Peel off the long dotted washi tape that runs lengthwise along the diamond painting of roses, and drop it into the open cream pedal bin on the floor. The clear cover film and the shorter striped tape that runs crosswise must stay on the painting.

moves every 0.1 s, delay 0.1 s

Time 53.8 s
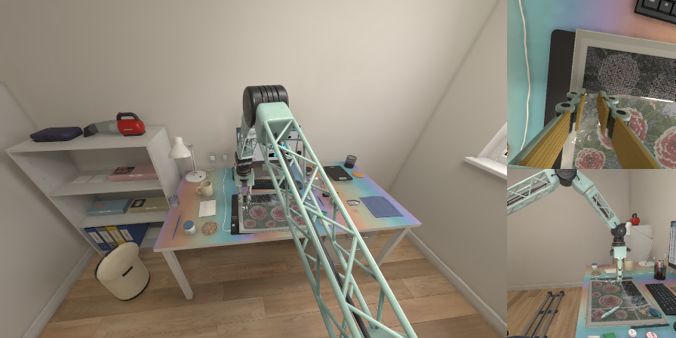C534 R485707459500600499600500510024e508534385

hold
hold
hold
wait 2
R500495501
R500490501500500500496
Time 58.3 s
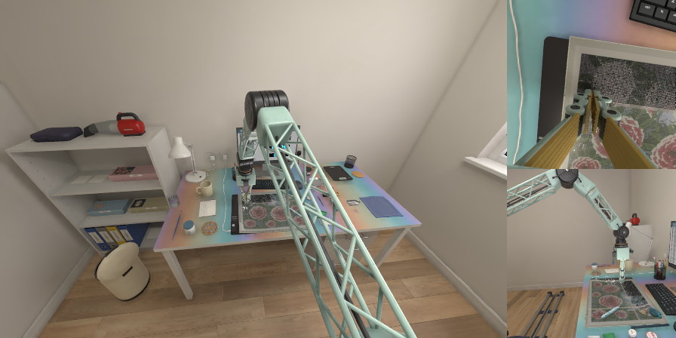C534 R487709464500600499600500510001e509538387

R510500513
R511500514
R511499514
R511500514
R510500514
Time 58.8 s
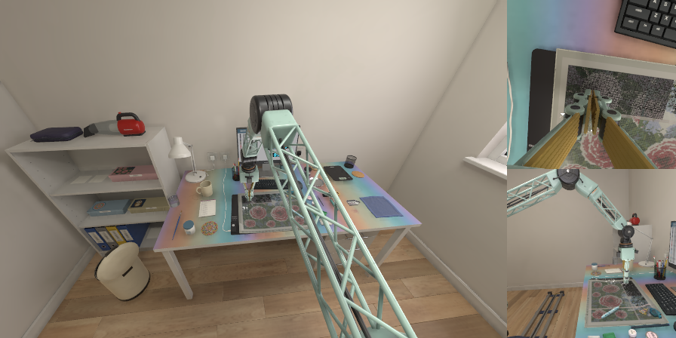C534 R492708471500600499600500510001e513541390

R510500514
R510499513
R509499512
R505500507
hold
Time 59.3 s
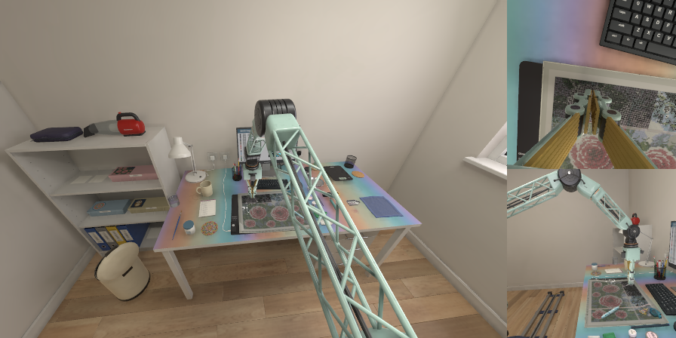C534 R497708478500600499600500510001e517545392

hold
hold
hold
R505497505
R512494510
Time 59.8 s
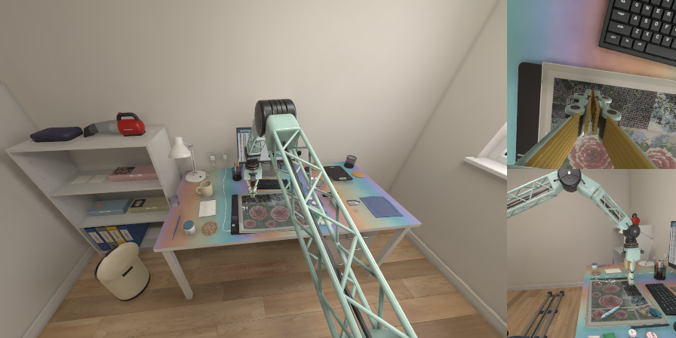C534 R498708478500600499600500510001e517545392

R516492514
R517492515
R518492515
R518491515
R518491516
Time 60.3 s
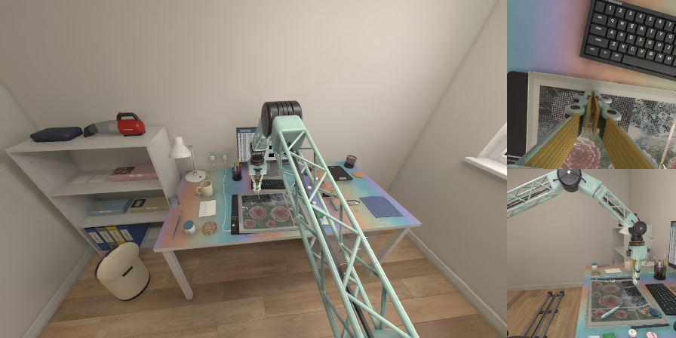C534 R506704486500600499600500510001e522547394

R518491516
R516492514
R513493512
R508497507
hold
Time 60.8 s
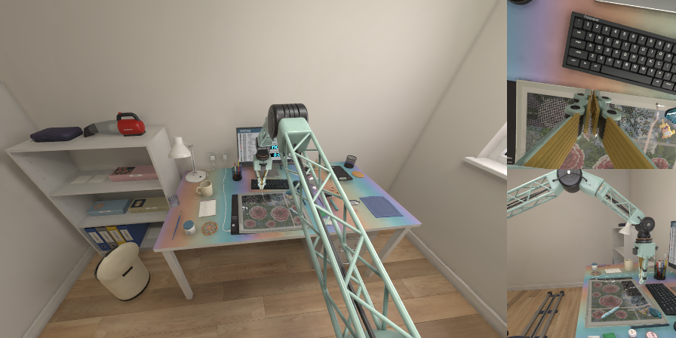C534 R515699493500600499600501510001e528549396

hold
hold
hold
R506494507503500500500
R512488515505500500500
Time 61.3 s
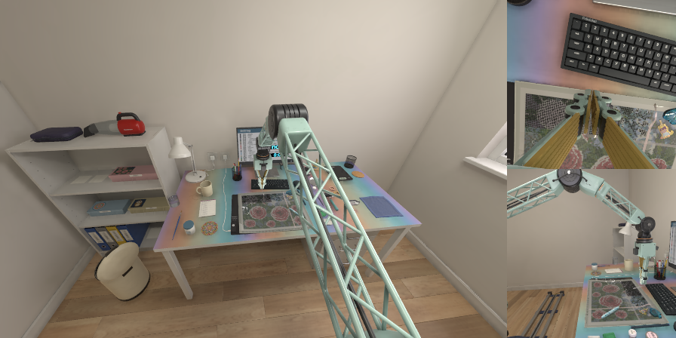C534 R515699493500600500600500510001e529549396

R516484519506500501500
R516484520506500501500
R517483520507500501500
R516482521508500500500
R512483522508500500500
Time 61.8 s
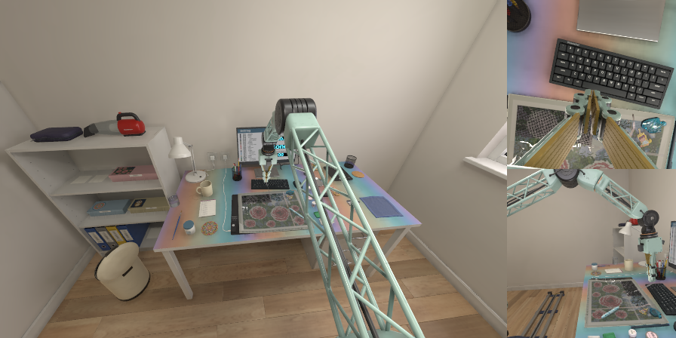C534 R524691504499599511600500510001e534545395

R507482522509500501500
R505480523510500501500
R503479522510500501500
R502481521508500500500
R503482519506500500500
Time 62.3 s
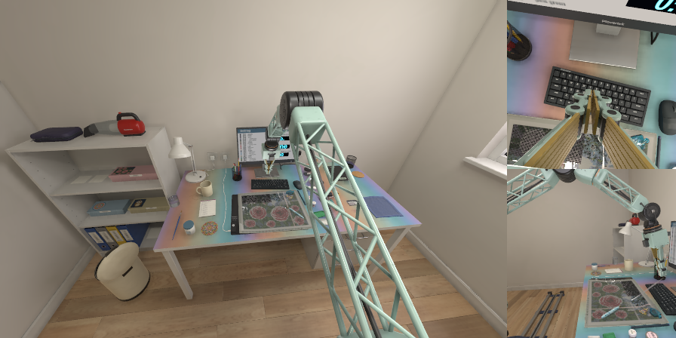C534 R527681516497597526600500510001e538539393

R504482517504500500500
R505484515
R506484514
R506484513
R507481510
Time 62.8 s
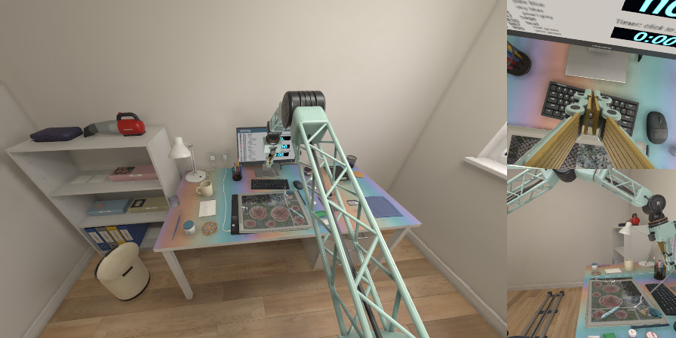C534 R530671524497595530600500510001e539539393

R507478507
R509474504
R509471501
R508470499
R507471498
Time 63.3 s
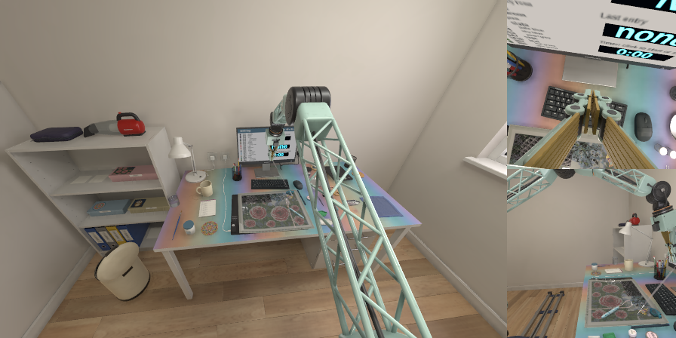C534 R534658527497595531600500510001e542535391

R505470497
R502468495
R497463491
R493457488
R490452485
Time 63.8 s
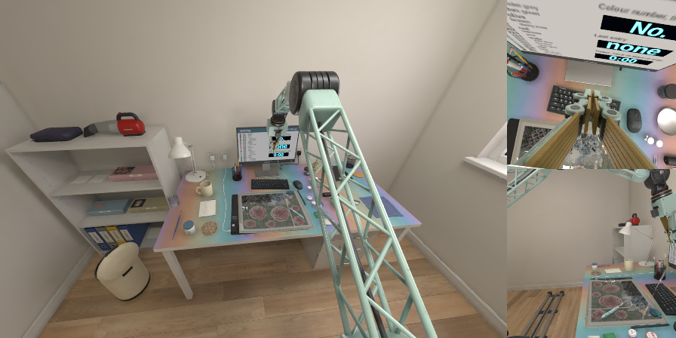C534 R534640523497595531600500510001e543525386

R488450484
R487450483
R486453480
R485460475497501500500
R484468469495500500500
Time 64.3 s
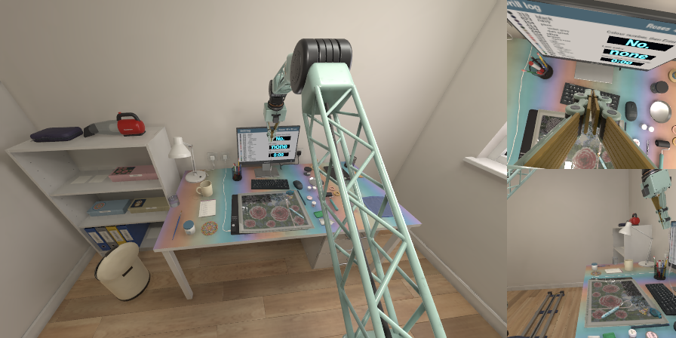C534 R528614514497595531600500510001e540508374

R482477461492500500500
R481483454491500499500
R479488450490500499500
R480488449489500499500
R480489450488500499500
